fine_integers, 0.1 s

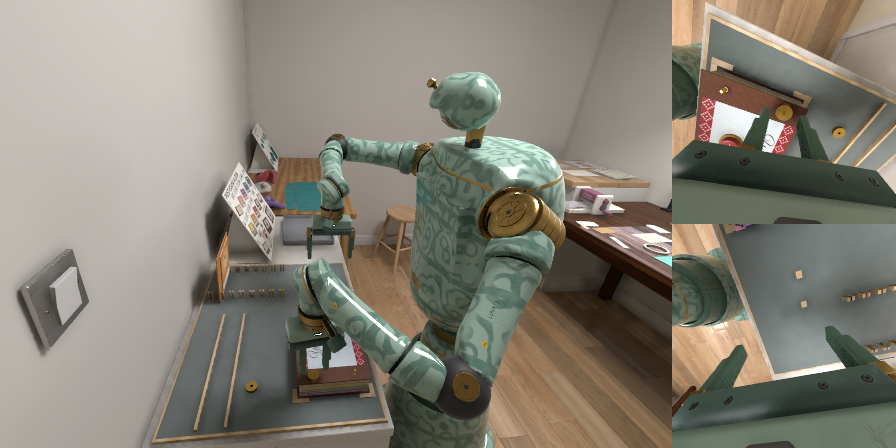R 387 -113 953, 1 0 -100, 100 -1 1, 110. L 456 243 890, 0 0 -100, 99 16 0, 38. Base. Camera 504 763 1462, -13 -90 -42, -99 13 5
38675,-11290,95290,22271,22138,110,11000,45617,24261,88961,-20281,-23944,-41,3808,0,0,0

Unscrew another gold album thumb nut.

38669,-11290,95290,22271,22136,109,11000,45635,24167,87111,-20289,-23950,-66,3808,-4,2,0
